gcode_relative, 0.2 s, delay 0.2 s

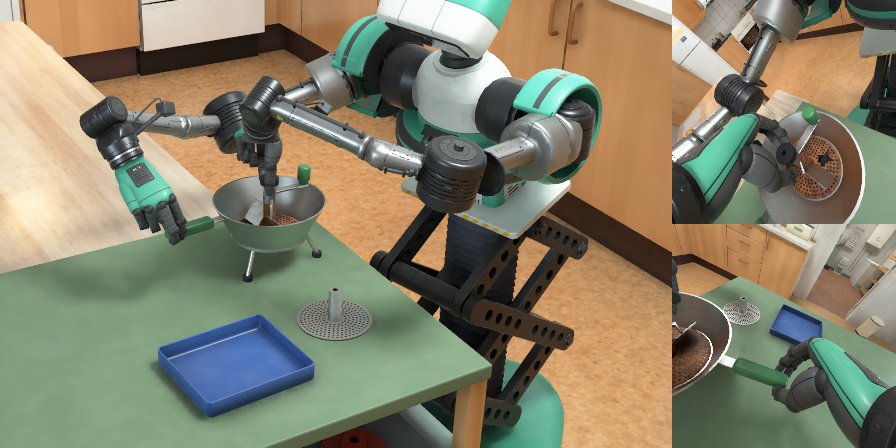R 611 -193 117, -26 7 -96, 25 97 1, 18, tips 15 29 124, 24 62 125, 6 63 125, -10 43 56, -22 42 51. L 416 -162 158, -1 1 -100, 63 78 0, 36, tips 15 -21 124, 24 -72 125, 6 -73 125, -10 -41 66, -21 -39 59. Base. Camera 1641 1143 1034, -65 -60 -47, -69 72 3

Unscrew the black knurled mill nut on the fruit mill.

T1 G91 G1 X0.0 Y0.0 Z0.0 A0.0 B0.0 C0.0 S3.5
T2 G91 G1 X-0.4 Y0.1 Z0.4 A-0.2 B0.0 C-10.2 S24.5
T2 M100 (thumb) 0.0 -1.1 0.0
T2 M100 (index) 0.0 -0.2 0.1
T2 M100 (middle) 0.0 3.0 0.0
